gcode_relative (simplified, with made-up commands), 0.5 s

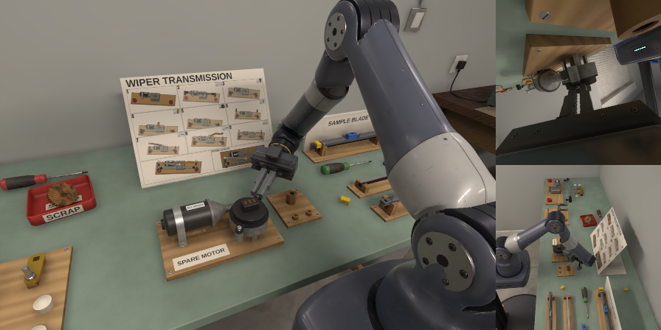R 420 111 946, -62 73 -29, -76 -65 0, 8. Base. Camera -22 348 1359, 75 -35 -56, -40 -92 4

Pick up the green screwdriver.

G91 G1 X0.2 Y0.0 Z0.7 A0.0 B0.0 C0.0 S17.4
